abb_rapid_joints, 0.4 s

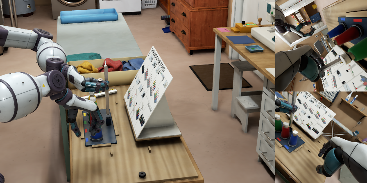R joints 139 85 -119 134 61 -56 46, 567 -329 181, 0 0 -100, 98 22 0, 33, tips 21 31 153, 33 84 154, 9 85 154. L joints 87 49 -83 134 -16 -46 -4, 669 -1 227, 99 -1 -11, 1 100 0, 8, tips 22 -44 152, 34 -72 154, 10 -72 154. Torso joints 440. Base. Camera 563 -1747 971, 13 90 -41, 99 -15 -2
T_ROB_R: MoveAbsJ [138.9,84.9,-118.6,134.5,61.0,-55.5,46.0], vmax, fine, tool0;
T_ROB_R: g_MoveTo 32.7;
T_ROB_R: Set_thumb [21.1,31.4,153.1];
T_ROB_R: Set_index [33.3,84.4,154.5];
T_ROB_R: Set_middle [8.6,84.7,154.1];
T_ROB_L: MoveAbsJ [86.7,49.3,-82.8,133.9,-16.4,-45.8,-3.6], vmax, fine, tool0;
T_ROB_L: g_MoveTo 7.7;
T_ROB_L: Set_thumb [21.9,-44.3,152.4];
T_ROB_L: Set_index [33.6,-72.3,154.1];
T_ROB_L: Set_middle [9.8,-72.5,153.9];
Set_torso [440.0];
Set_base [0.0,0.0,0.0];

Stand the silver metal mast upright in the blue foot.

T_ROB_R: Set_thumb [20.9,31.4,153.1];
T_ROB_R: Set_index [33.2,84.3,154.5];
T_ROB_R: Set_middle [8.6,84.6,154.1];
T_ROB_L: MoveAbsJ [85.8,49.2,-82.8,133.3,-17.6,-45.3,-3.6], vmax, fine, tool0;
T_ROB_L: g_MoveTo 0.0;
T_ROB_L: Set_thumb [25.6,-73.5,140.0];
T_ROB_L: Set_index [31.0,-57.6,148.2];
T_ROB_L: Set_middle [7.8,-58.0,147.1];
Set_base [0.0,-0.1,0.0];
